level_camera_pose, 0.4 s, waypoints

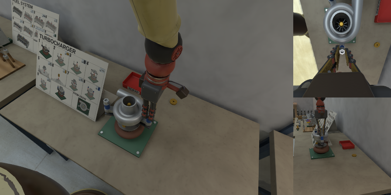R 53 458 299, 0 100 0, 45 0 90, 18. Base. Camera 672, 7 78 63, 100 -9 0
R513614325500600500545500590018 B500500500

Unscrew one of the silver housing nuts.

R513614324501600500489500599028
